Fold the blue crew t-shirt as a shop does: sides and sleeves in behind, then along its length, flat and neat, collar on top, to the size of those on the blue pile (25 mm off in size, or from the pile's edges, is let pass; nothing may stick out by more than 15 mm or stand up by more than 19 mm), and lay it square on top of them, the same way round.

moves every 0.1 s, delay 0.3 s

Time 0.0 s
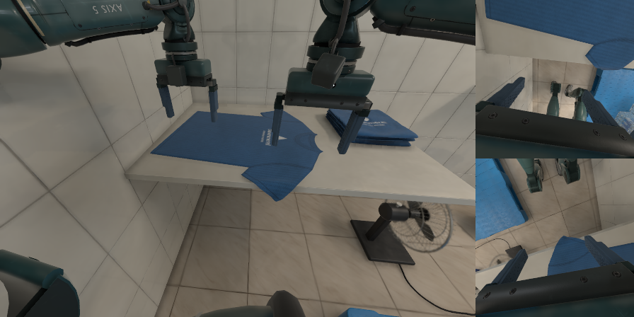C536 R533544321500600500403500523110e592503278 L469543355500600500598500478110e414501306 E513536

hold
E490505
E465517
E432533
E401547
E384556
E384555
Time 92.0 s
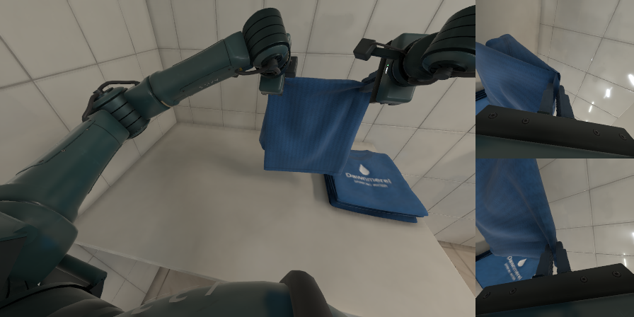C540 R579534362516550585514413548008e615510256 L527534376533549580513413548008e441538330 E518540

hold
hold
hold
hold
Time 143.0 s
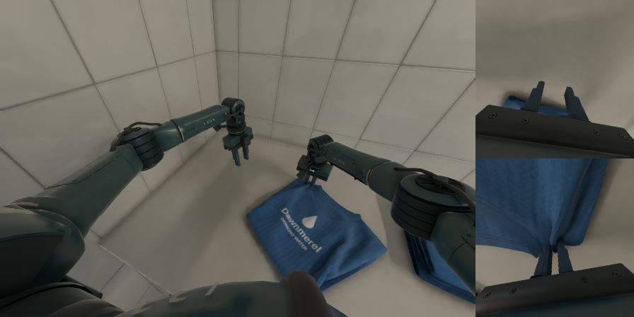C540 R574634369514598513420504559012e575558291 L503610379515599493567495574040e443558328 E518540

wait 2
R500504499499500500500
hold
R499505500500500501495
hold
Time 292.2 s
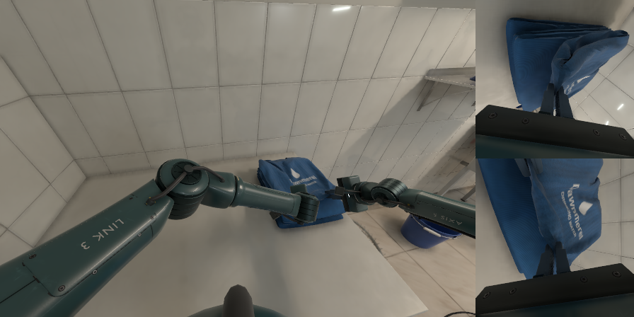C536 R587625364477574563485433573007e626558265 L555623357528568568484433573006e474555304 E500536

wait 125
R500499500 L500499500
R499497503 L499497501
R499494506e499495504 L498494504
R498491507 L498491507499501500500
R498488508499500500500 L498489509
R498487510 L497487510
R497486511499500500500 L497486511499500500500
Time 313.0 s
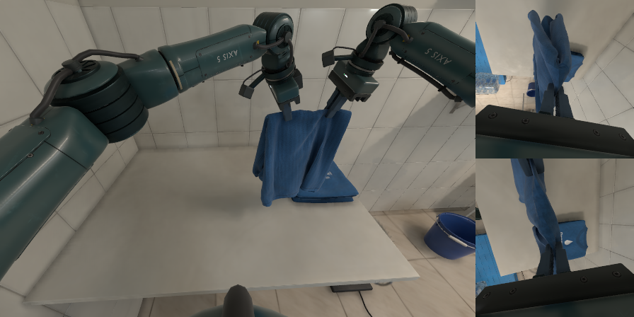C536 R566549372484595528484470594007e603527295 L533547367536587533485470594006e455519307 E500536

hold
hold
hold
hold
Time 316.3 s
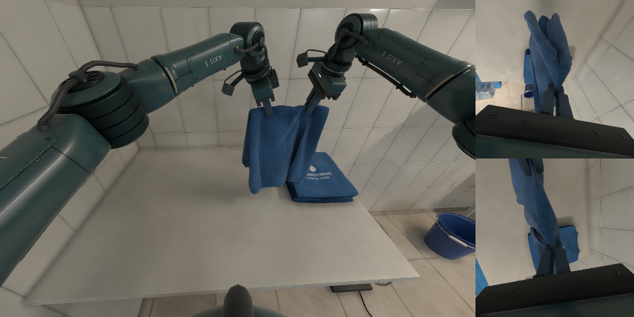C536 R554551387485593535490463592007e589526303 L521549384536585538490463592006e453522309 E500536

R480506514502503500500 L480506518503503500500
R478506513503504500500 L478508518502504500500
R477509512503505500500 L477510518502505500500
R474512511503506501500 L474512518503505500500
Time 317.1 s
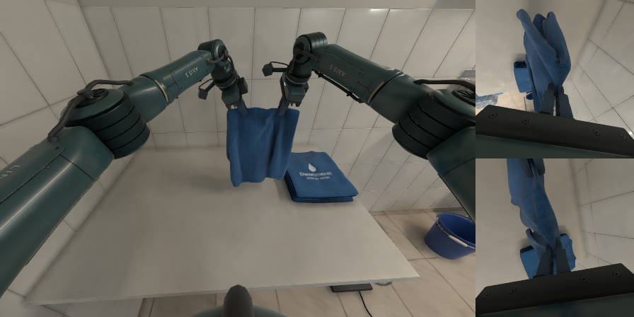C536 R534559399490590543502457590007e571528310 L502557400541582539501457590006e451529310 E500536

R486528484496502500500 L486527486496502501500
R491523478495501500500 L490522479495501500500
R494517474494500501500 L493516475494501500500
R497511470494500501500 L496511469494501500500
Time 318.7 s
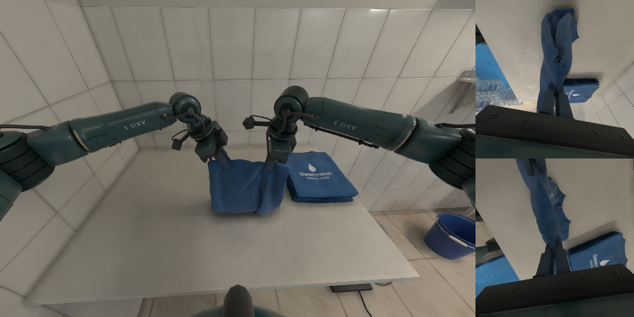C536 R523586352491597521507479598007e593540303 L491585354542589516507480598006e406542303 E500536

R499525473497500500500 L499525473497500500500e490506494
R499525474497500500500e506509496 L499525473497500500500
R498525475497499501500 L498525474497500500500
R498526476497499501500 L498526476497500500500
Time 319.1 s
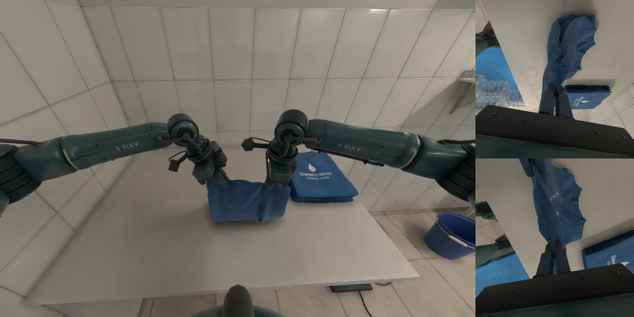C536 R523596340491598516507484598007e596545301 L490595342541590512506484599006e401545301 E500536

R499527476497500500500 L498526476497501500500
R499525477497500500500 L498526477497501500500
R499525478497500500500 L499525478497500500500
R499524480497500500500 L499524479497500501500
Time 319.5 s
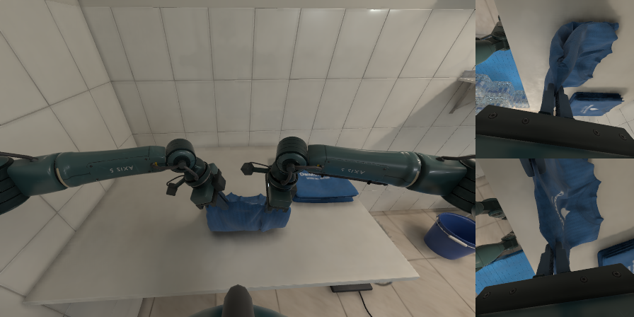C536 R522608329490599512507488599007e598550300 L489607331541591508507488599006e398550298 E500536

R499523480497500500500 L499523480497500501500
R498522481497500501500 L499522481497500500500
R498521482497500501500 L498521482497500500500
R499521483497500500500 L499521483497500500500
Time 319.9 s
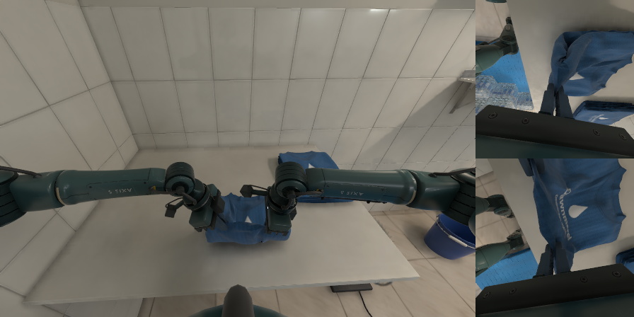C536 R521619320490599508506493600007e599556298 L489617322541591504507492599006e396555296 E500536

R499521484498500500500 L499521484497500500500
R499520485498500500500 L499520485497500500500
R499519486497500500500 L499519485
R499518487 L499518486498500500500
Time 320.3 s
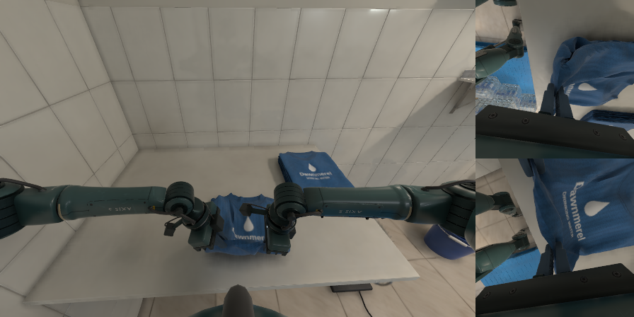C536 R521628312490599504507496600006e599562297 L488627315541591500507497600006e396560294 E500536

R499518488498500501500 L499518488497500500500
R499517489498500501500 L499517489
R500516490498500500500e498506499 L500516489498500501500
R499514491498500500500 L500514491
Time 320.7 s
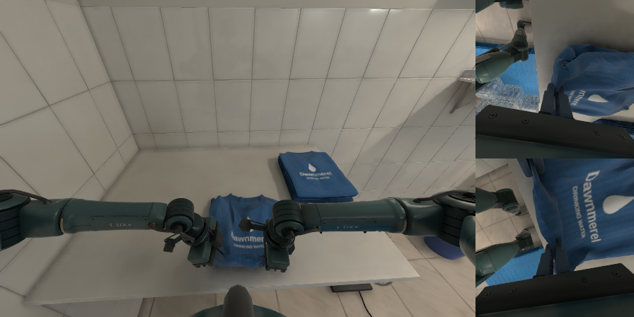C536 R520637306489599501507500600006e598566296 L488635309541591497507500600006e395565293 E500536

R499512492 L499512492498500500500
R499511492499500500500 L499511492
R500510493499500500500 L499510494499500500500
R500506496499500500500 L500506497
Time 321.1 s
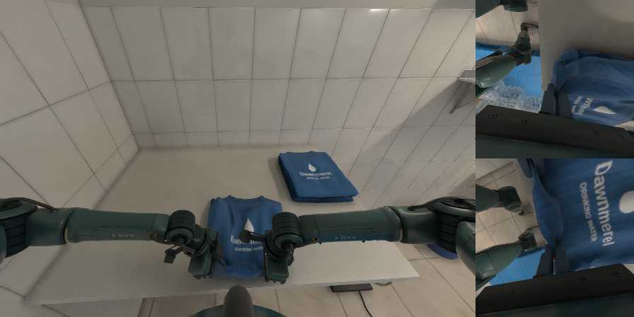C536 R520643302489599498507502600006e598569295 L488641305540591495507502600006e396568292 E500536

hold
hold
hold
hold
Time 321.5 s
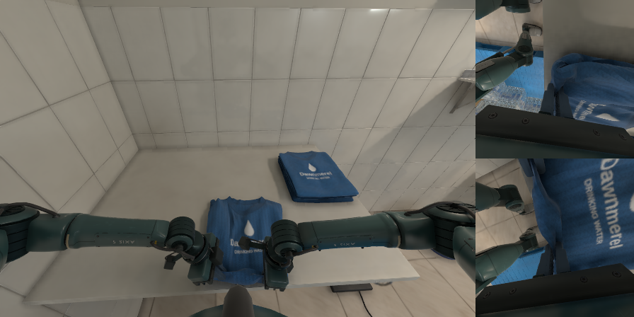C536 R520646301489599497507503600007e597571294 L488644303540591495507503600006e396570291 E500536

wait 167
R500500500500500500507 L500500499500500500510
L500500499500500500509
hold
hold
L500500501
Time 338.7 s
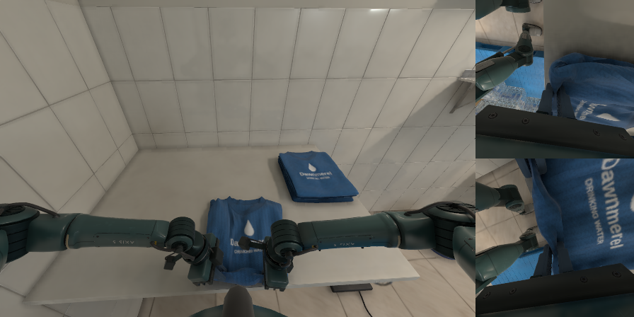C536 R520646301489599497507503600014e597571294 L488644303540591495507503600015e396570291 E500536

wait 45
R500500500500500500508 L500500500500500500508
hold
hold
hold
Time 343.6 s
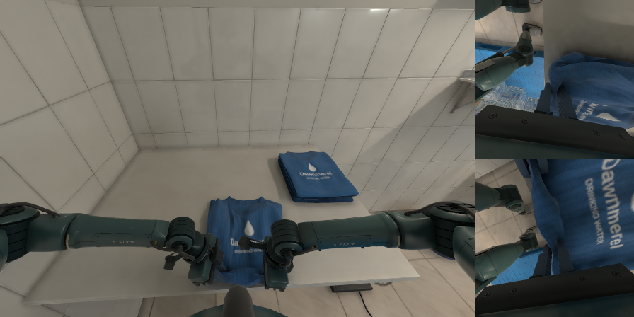C536 R520646301489599497507503600014e597571294 L488644303540591495507503600015e396570291 E500536

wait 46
R500500500500500500508 L500500500500500500508
L500499500
R500499500
hold
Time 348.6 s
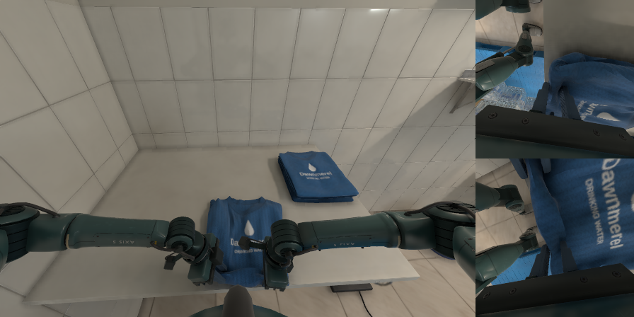C536 R520646301489599497507503600024e597571294 L488644303540591495507503600027e396570291 E500536

hold
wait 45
R500500500500500500506 L500500500500500500506
R500499500 L500499500
R500498501 L500498500
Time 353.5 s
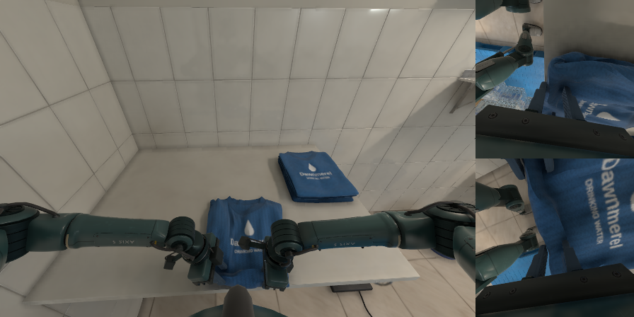C536 R520645301489599497507503600030e597571294 L488644303540591495507503600031e396570291 E500536

R500497501 L500497500
R501495500 L499495500
R503491500 L499491501
R505487502 L498487501e497490502
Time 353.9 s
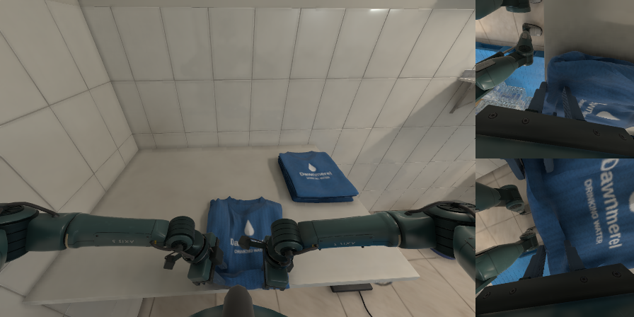C536 R520645301489599497507503600036e597570294 L488643303540591495507503600031e396569291 E500536

R507483503 L497483502
R508481502 L496481502
R508481503 L496480503500501500500
R509482505500496498500 L495482504500504502500
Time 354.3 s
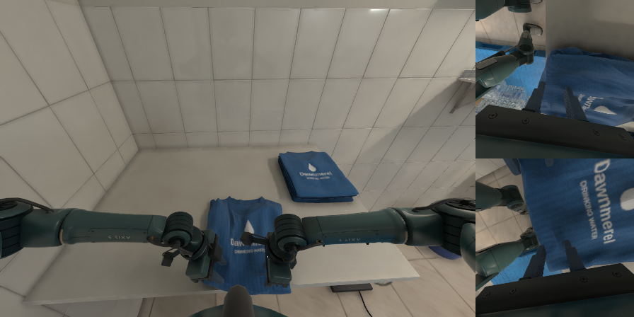C536 R522639301489599497507503600036e600567294 L487638303540591495507503600037e394566291 E500536

R510483508501490496500 L495484507502510505500
R511483511502486495500 L494485511504514506500
R513483515502485495500 L493484515504515507500
R514482519502485495500 L493484519504515507500
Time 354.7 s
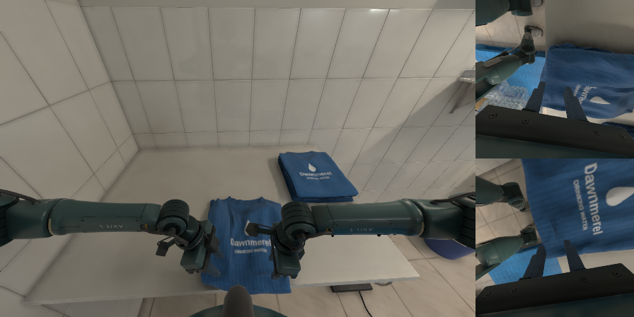C536 R526631304492600498500502600036e603562294 L485629305537593493514502599037e394561293 E500536

R514482522503485495500 L493484523503515507500
R514483524503484494500 L493485526503515507500
R514484526502484494500 L493486528504515507500
R512485526502485495500 L493487528504515507500
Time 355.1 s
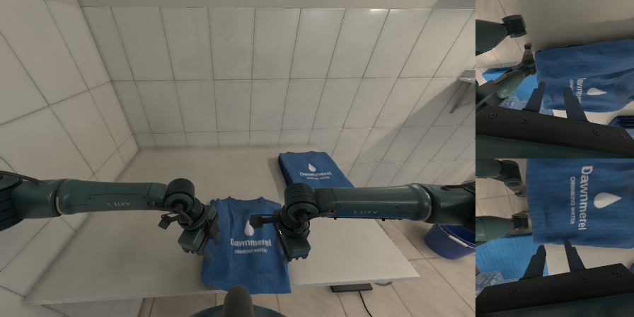C536 R532623311500600500477500597036e604555295 L481622313525596491536499593037e397554297 E500536

R511485526503485495500e497485504 L494488528504515507500
R509487525503484495500 L496491528505516507500
R506488523503484495500 L497493527505516507500
R504490522503484496500 L498494525505515506500e515490508
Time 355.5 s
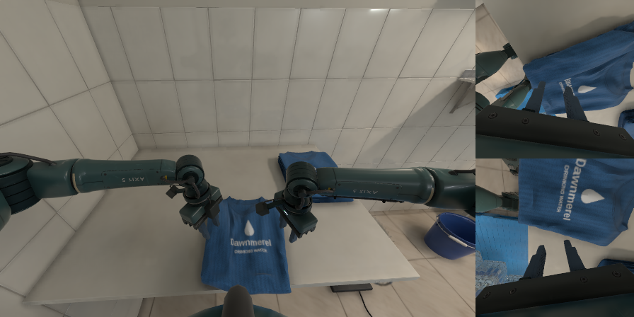C536 R537616323507600504455499589036e603549297 L478616326513599492557499582037e403549302 E500536

R502491521503484497500 L499495523505515504500e512491506
R501491520503484498500 L499495523506515502500
R501491519503485498500 L499496523506515502500
R501492519503485498500 L501496523506514502500
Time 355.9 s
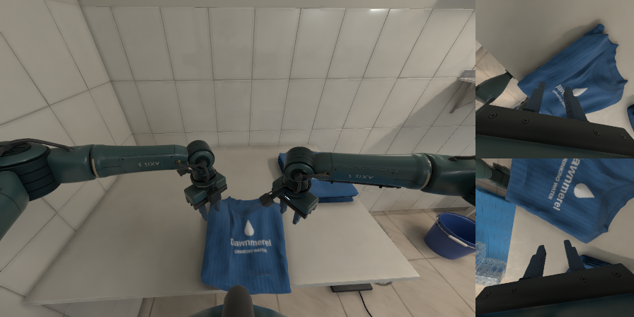C536 R539612333511599511434499575036e601545298 L477614337503600498575499567037e410545305 E500536

R500493518503485498500 L501496522505514502500
R500493517503486498500 L500496521505514502500
R499493517503486499500 L500497521506513502500
R499494516503487499500 L501498520505512502500
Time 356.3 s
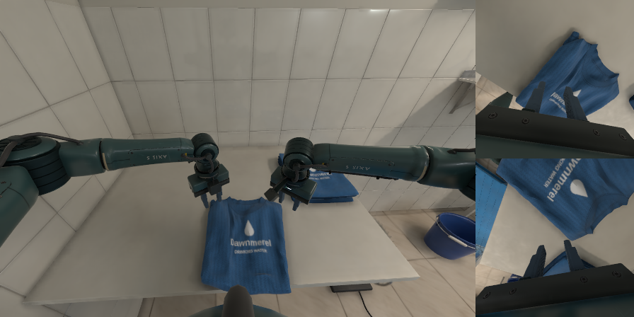C536 R540608341511598517418499558036e600543299 L477612347500600505588497548037e413544307 E500536

R499495515503487499500 L501498519505512502500
R498496514503488499500 L501498518505512502500
R498496513502489499500 L501498518504511502500
R498496513502490499500 L501499516504510502500
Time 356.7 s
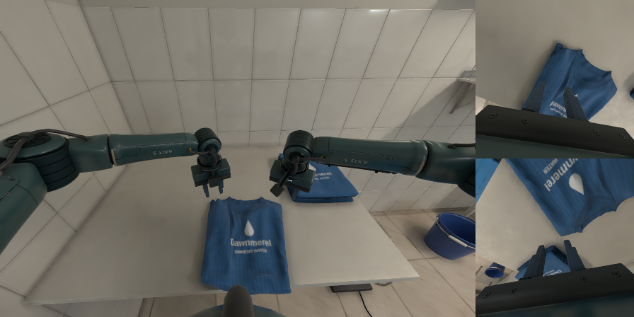C536 R539606348508597523408498540036e599542299 L478611355499599513595497530037e417543308 E500536

R498497512502490499500 L501499515504509501500
R498498510502491499500 L500499514503508501500
R498498509502492499500 L501500512503508501500
R498499508502493499500 L501500510503507501500
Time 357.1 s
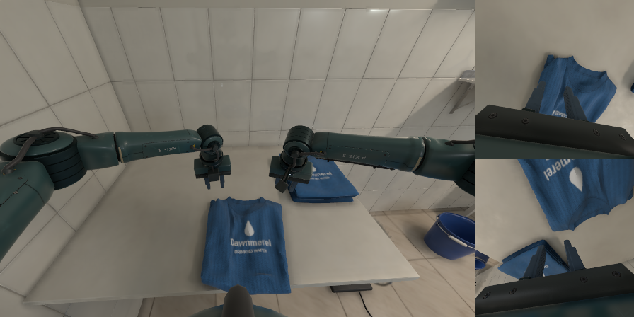C536 R539604353506596527403499524036e598541300 L478610363499598519599499515037e419543309 E500536

R498499507501494499500 L501500510502506501500
R498500505501496499500 L501500507502504501500
R499500502501498500500
hold
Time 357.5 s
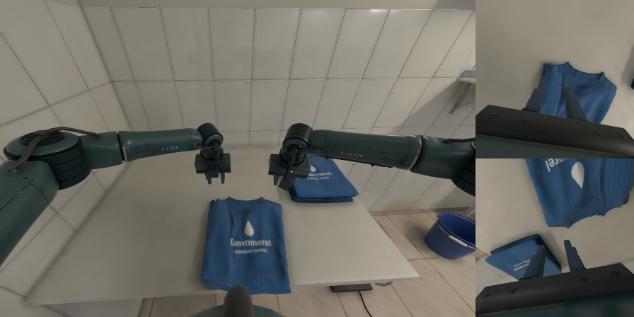C536 R538603357504595530401500513036e598541301 L478610368499597523600500504037e421543309 E500536

hold
hold
R500502500 L499502501
R500508500e499506500 L499508500e500507500
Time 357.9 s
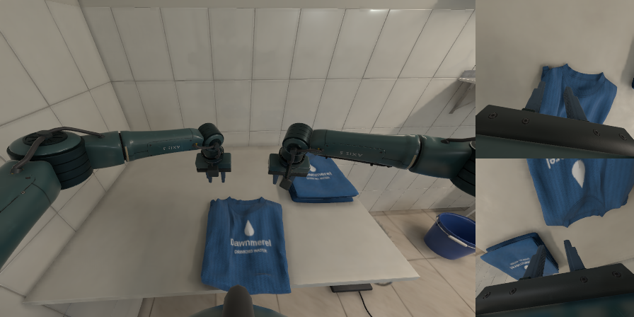C536 R537603358503595531401500511036e597541301 L478610368499597524600500502037e421543309 E500536

R500516500e499515500 L500516500e500515500
R500523500e500523500 L501522500e500522500
R500526500e500525500 L501526500e500525500
R500528500e499526500 L500528500e500526500
R500525500e499524500 L500526500e500524500
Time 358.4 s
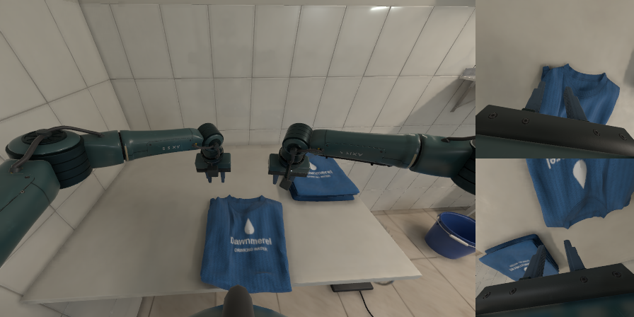C536 R537603358504595531401500512036e597541301 L478609369499597524600500502037e421544309 E500536

R500523500e500523500 L500523500e500523500
R500519500e500521500 L500518500e499521500
R500512500e500516500 L500512500e499516500
hold
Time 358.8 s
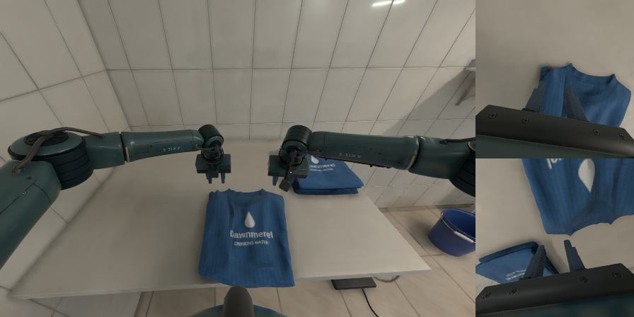C536 R537605358504595531401500512036e597542301 L478611368499597524600500503037e421545309 E500536

hold
hold
hold
hold
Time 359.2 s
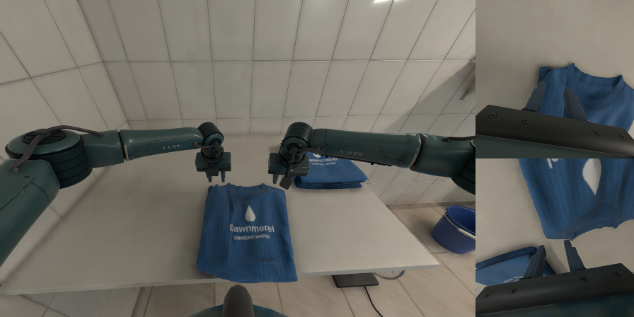C536 R537603358503595531401500512036e597540301 L478609369499597524600500502037e421543309 E500536

L500503502500500500497
L499506504
L499509505
L500510506500501500500
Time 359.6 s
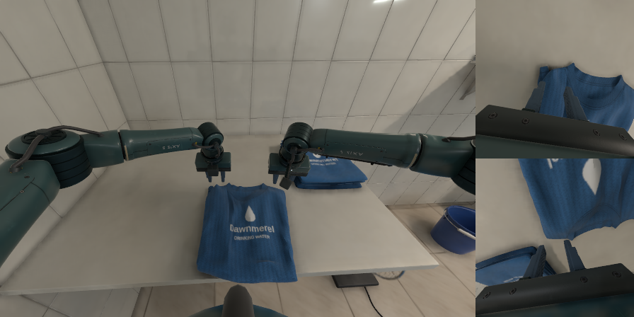C536 R537603358504595531401500512036e597540301 L478609369499597524600500503037e421543310 E500536

L500511507
L499513507
L499515505500501499500
L500515504
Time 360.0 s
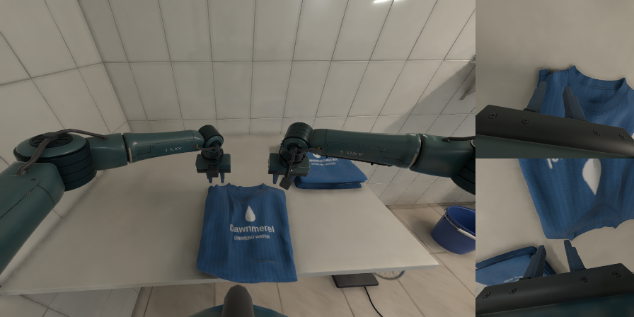C536 R537603358504595531401500512036e597540301 L478613371499597524600500502034e423546310 E500536

L500514502
L500514501
L500514501
L500513501
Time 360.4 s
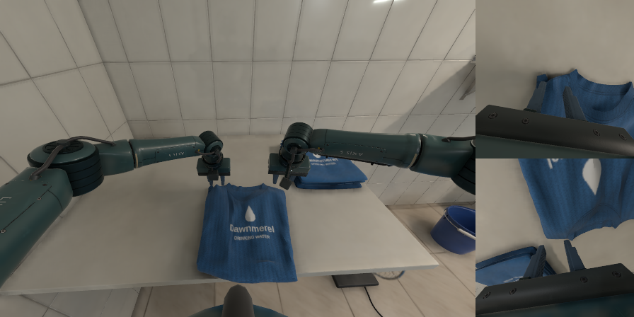C536 R537603358504595531401500512036e597540301 L478620373500597524600499501034e425550310 E500536

L500510500
L500507500
L500504500
L500502500
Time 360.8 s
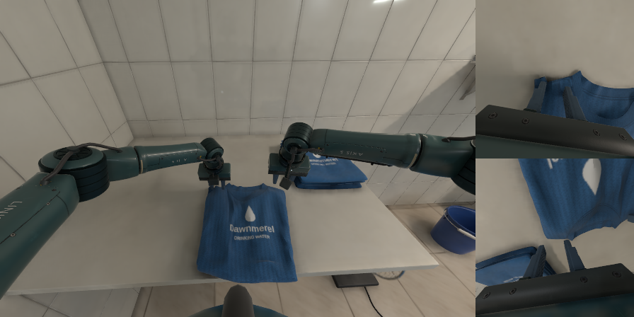C536 R537603358504595531401500512036e597540301 L478625374500597524600500501034e426552310 E500536

hold
hold
hold
L500497500
